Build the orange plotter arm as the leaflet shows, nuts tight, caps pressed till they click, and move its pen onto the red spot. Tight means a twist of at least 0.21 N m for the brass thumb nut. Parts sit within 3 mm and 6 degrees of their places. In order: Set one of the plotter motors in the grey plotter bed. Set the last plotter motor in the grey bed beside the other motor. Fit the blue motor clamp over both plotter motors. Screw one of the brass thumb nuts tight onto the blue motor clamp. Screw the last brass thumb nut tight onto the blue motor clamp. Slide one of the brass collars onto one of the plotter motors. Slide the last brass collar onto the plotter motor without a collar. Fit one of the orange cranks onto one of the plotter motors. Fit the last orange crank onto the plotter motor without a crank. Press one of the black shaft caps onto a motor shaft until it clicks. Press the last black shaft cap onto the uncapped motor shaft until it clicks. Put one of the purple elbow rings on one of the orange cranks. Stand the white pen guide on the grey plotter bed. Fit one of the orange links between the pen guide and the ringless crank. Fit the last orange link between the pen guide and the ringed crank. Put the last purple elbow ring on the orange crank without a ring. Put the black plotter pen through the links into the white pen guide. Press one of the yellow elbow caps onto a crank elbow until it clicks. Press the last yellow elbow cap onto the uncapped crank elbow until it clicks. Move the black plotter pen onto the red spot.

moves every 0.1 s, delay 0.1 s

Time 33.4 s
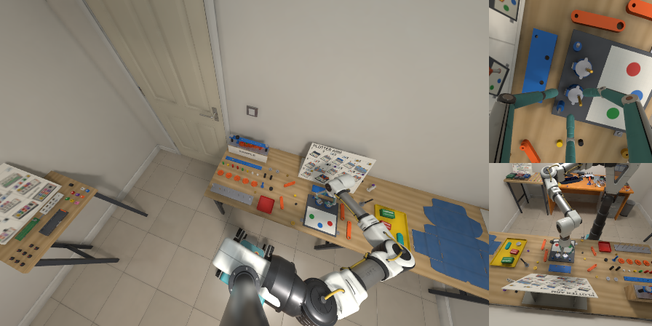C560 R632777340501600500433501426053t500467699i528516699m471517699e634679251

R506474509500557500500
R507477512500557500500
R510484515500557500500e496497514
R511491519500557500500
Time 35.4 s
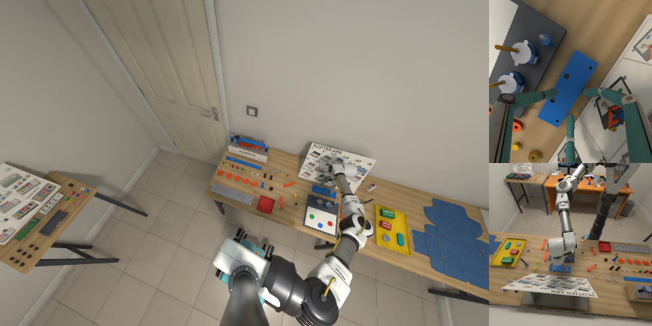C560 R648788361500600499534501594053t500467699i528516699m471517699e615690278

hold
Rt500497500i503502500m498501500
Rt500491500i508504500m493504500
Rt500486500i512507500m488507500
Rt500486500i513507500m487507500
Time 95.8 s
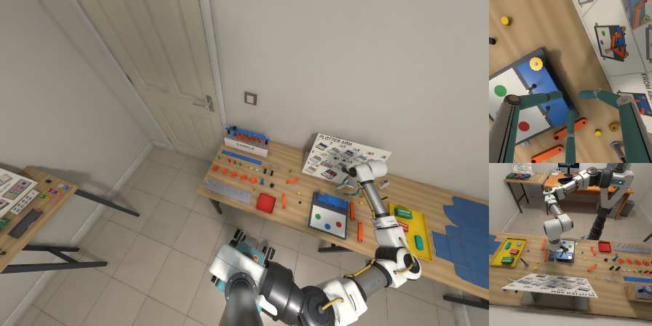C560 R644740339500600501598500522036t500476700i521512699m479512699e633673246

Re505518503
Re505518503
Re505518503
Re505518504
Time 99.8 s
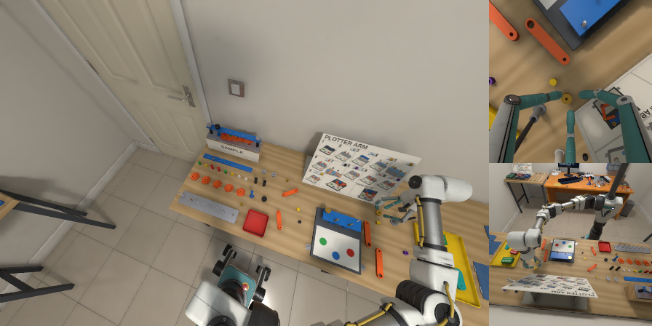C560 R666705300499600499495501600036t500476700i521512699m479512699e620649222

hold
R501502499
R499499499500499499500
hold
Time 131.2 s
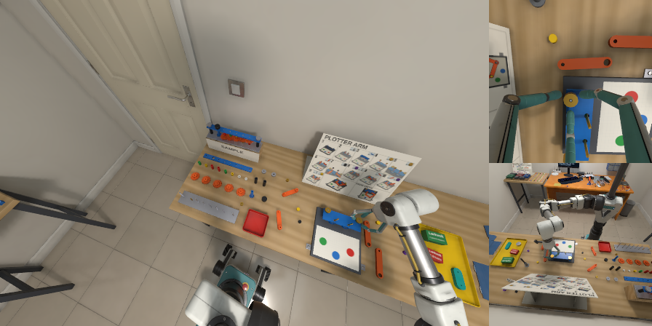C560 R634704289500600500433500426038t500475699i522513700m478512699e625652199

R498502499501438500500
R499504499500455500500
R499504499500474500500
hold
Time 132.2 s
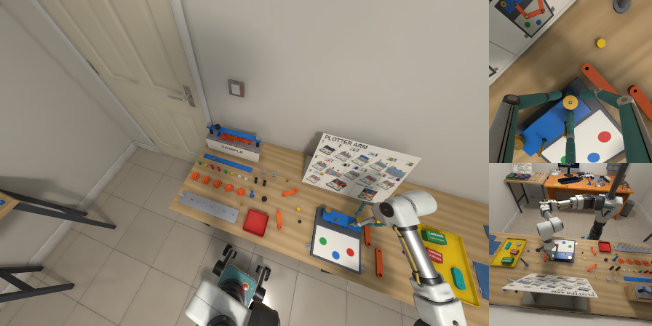C560 R634706289500600501499501400038t500475699i522513700m478513699e625652199

Rt500505500i495497500m504498500
Rt500504500i497498500m504498500
Rm504498500
Rt500503499i495497498m503498499
Rt500508497i489493496m509494497
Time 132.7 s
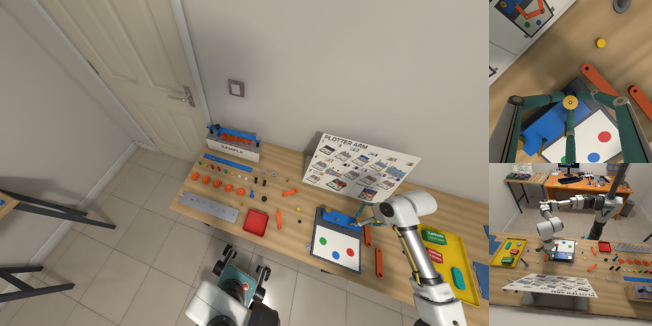C560 R634706289500600501499501400024t500482699i515509699m483510699e625652199

Rt500512496i484490494m514492495
Rm514492495
R498498500i484490494m515492494
R498498500500512500500t500512496
R498498500500532500500
R498498500500552500500e500498500
R498498500500563499500t500512496i482491493m515489494
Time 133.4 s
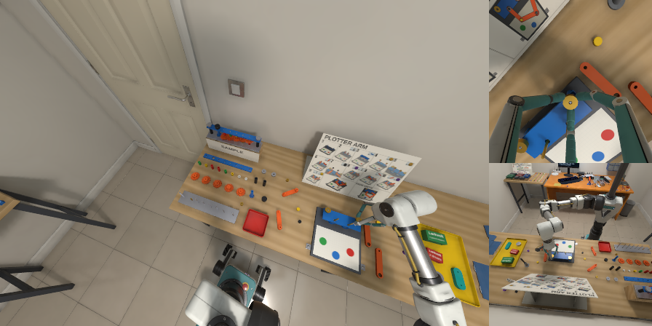C560 R634706289500600500487500401023t500483699i515508699m485510699e625653199

R499498500500568499500t500513496i480490492
R499498500500569500500m515488494
R499498500500570500500e500501502
R498498500500570500500t500515495i477489491m518487492
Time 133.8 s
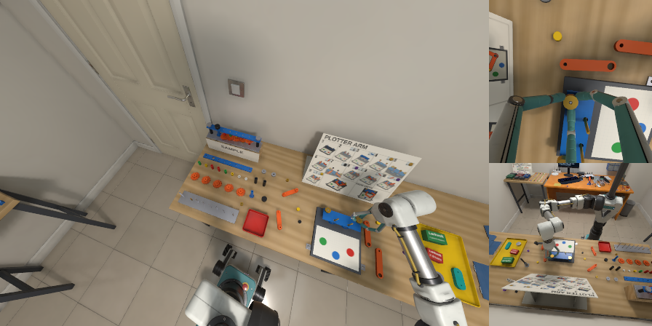C560 R634706289500600500425501434022t500483698i515508699m485510699e625652199

R498498500500570500500t500516494i475488489m520486491
R498498500500570500500i476488490e500498502
R499498500500571500500m519486492
R499498500500571500500i475488489m519485491
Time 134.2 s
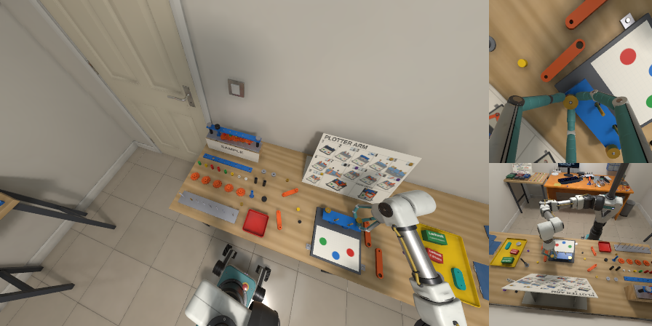C560 R633706289500600500400500506022t500483698i515508699m485510698e625652199

R499498500500570500500
R499498501500570500500i474488489e500499502
R499498501500570500500t500517494m520486491
R499498500500570499500
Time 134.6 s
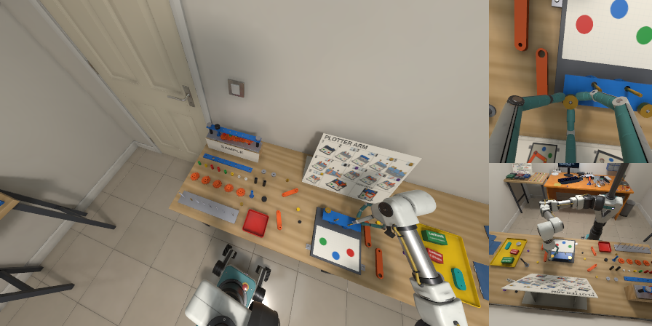C560 R633706289500600499434500575022t500483698i515508699m485509698e625651199

R499498500500570499500
R499498500500570500500e500499502
R500498500500571500500
R500498500500571500500
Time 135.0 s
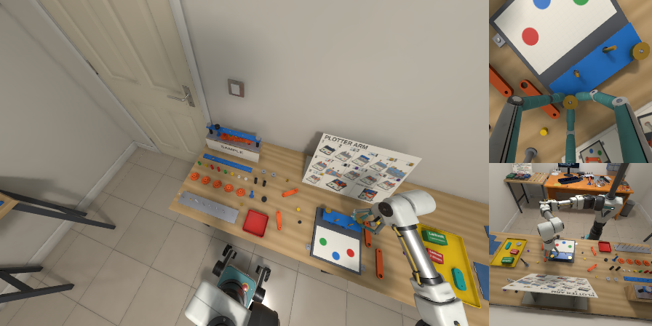C560 R633705288500600499515501599022t500483698i514508699m485509698e625651199

R499498500500570500500
R499498499500570500500e500499499
R499498499500570500500
R499498499500570499500i476489490
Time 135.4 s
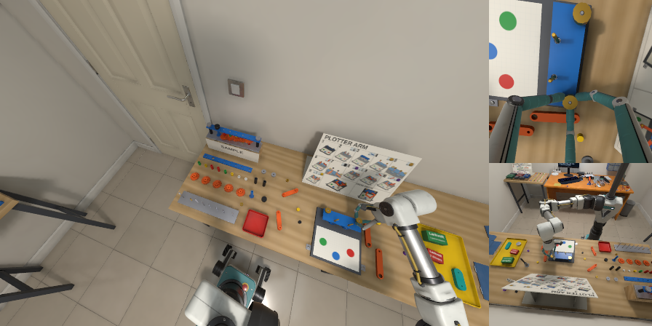C560 R633705289499600499574501567022t500483698i514508699m485509698e625651199

R499498499500570499500
R499498499500570500500e500499499
R499498499500571500500
R499498499500571500500
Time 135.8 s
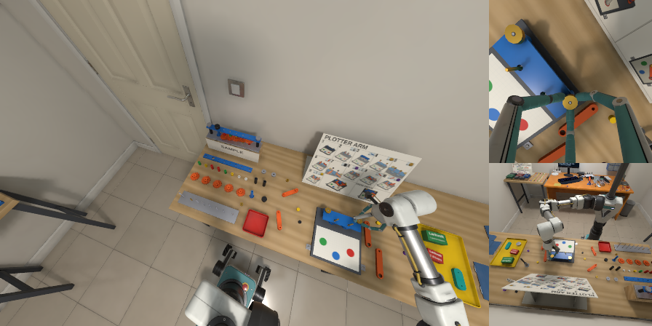C560 R633706289499600500600501495022t500483698i514508699m485509698e625651198

R499498500500570500500
R499498500500570500500e500499501
R498498500500558500500
R498498499500538500500
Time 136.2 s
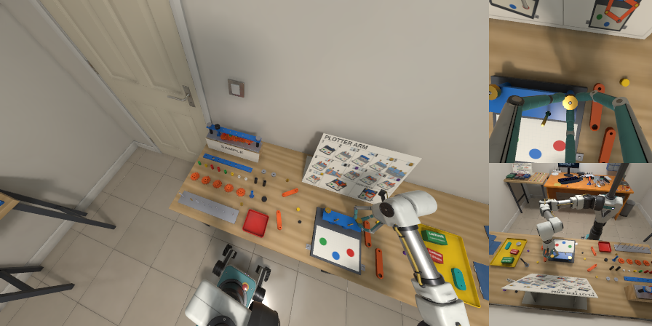C560 R634706289499600500567501426022t500483698i514509699m484509698e625650198

Rt500517495i477487490
hold
hold
hold
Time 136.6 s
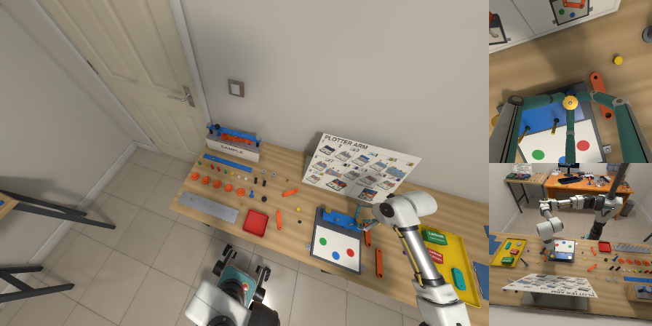C560 R633706289499600501539501408022t500483698i514508699m484509698e625650198

R498497500t500513496i482490493m516490494
R498495500t500504499i494497498m505496498
R498494500500496500500t500499500i501500500m499500500
R498492500500489499500t500499500i501501500m499500500
R498493500500468499500t500498500i501501500m499501500
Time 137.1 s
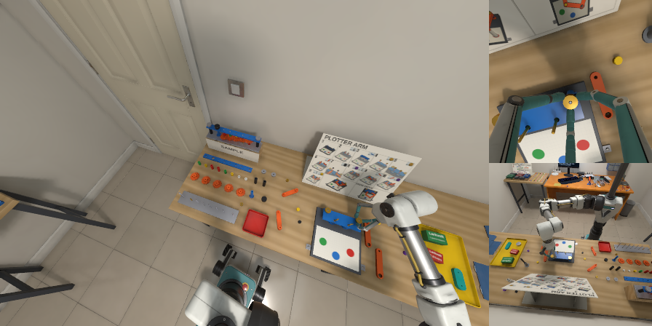C560 R633705289499600500541501409025t500482699i516509699m483510699e625650198

R498495499500447500500t500498500i501501500m499501500e500499502
R498498499500431500500t500496500i503501500m497502500e500500503
R499499499500424500500
R499499499500422500500t500497500i504502500
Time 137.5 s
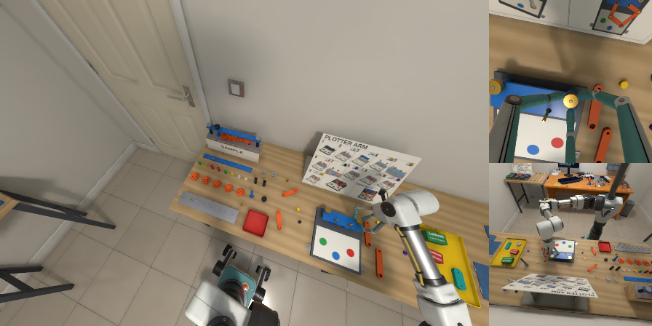C560 R633704289499600500584501445031t500478699i518511699m481511699e625649198

R499499499500421500500
R499498500500420500500t500498501m499501501e500501503
R498498500500420500500
R498498500500420500500
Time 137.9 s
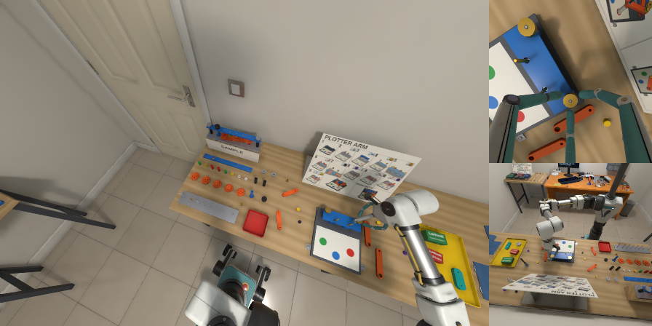C560 R633704289499600500595501530037t500475699i522512700m479512699e625650199

R498498500500420500500m499500500e500501502
R499498500500420500500
R499498499500420500500
R499498499500420500500e500501501
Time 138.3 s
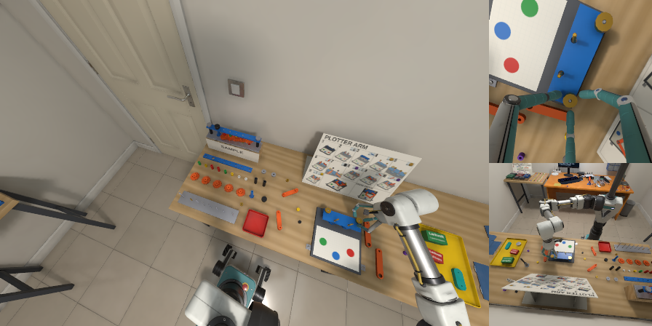C560 R633704289500600499536501593038t500475700i522512700m478513700e625650199

R498499499500420500500
R498499499500420500500
R498499500500421500500
R499499500500421500500e500501501
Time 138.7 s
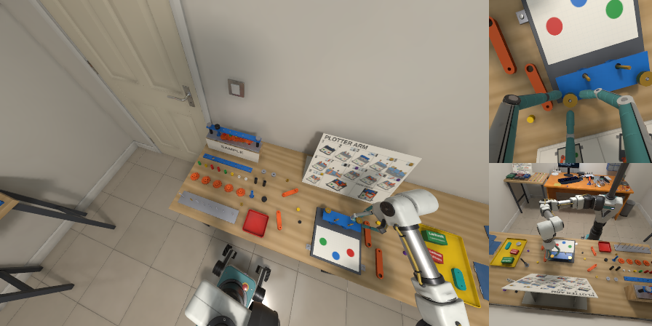C560 R633704289500600500450500587038t500475700i522512700m478513700e625651199

R499500500500423500500
R499502499500437499500
R498505499500455499500
R498504500500474500500
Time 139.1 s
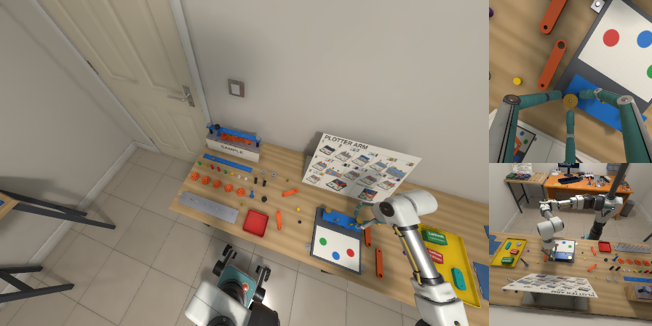C560 R633705289500600500403501525038t500475700i521512699m478513700e625651199

hold
R499500500
hold
hold
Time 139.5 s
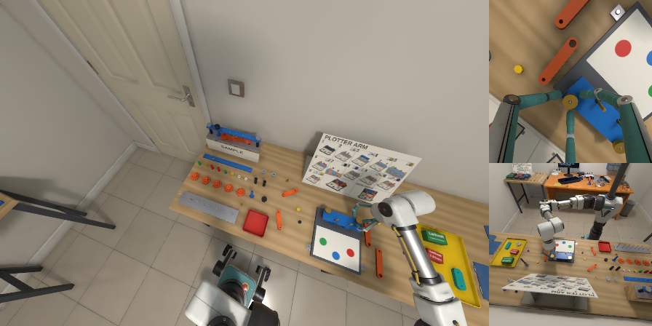C560 R633706289500600500400500509038t500475700i521512699m478513700e625652199

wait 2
Rt500503500i498499500m503499500
Rt500509500i493496500m507496500
Rt500502499i497498499m503499499
Rt500510497i488493496m512493496
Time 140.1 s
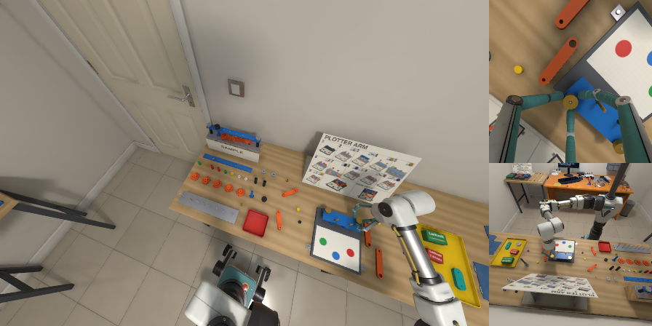C560 R633706289500600500400500509028t500480700i517510699m482510700e625652199

Rt500501500i497498500m503498500
Rt500499501i501500501m499501501
Rt500507498i490494497m509495497
Rt500517494i479488491m521488491
Rt500522491i472484487m527484487
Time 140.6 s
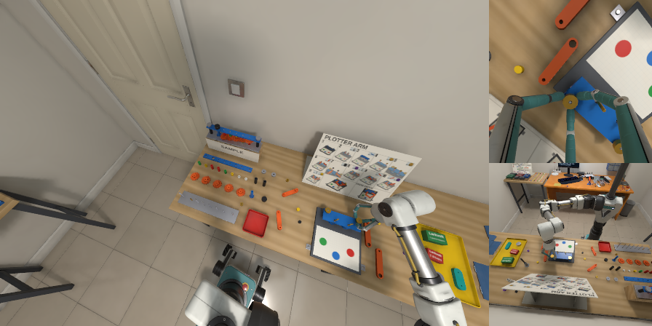C560 R633706289500600500400500509025t500481699i516509699m484509699e625652199

Rm526485488
Rt500520493
Rt500519493i474483488
R498497500501503499500
R498497500500520499500
R498497500500541500500e500498500
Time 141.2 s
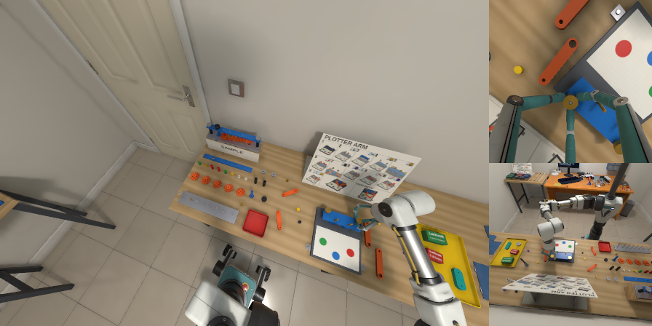C560 R633706289500600500400500510022t500483698i515509698m485508698e625652199

R498498500500556500500
R499498499500564500500i472486488
R499497499500566500500
R498497499500567500500
